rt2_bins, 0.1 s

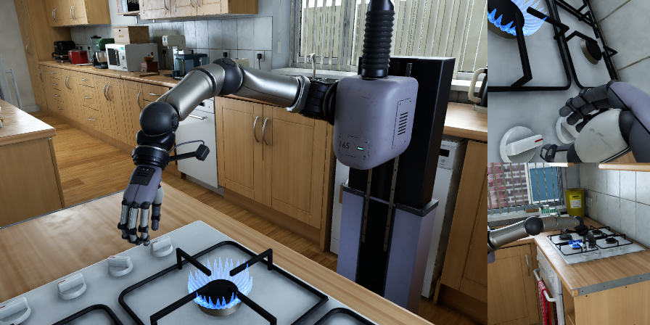R 657 -71 979, 2 -4 -100, 81 59 -1, 35, tips 12 15 104, 18 63 105, 3 64 106, -11 63 103. Camera 910 457 1306, -63 -70 -34, -73 68 -2

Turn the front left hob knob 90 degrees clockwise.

0 124 128 125 129 130 140 142 128 128 128 128 128 128 128 128 128 128 128 128
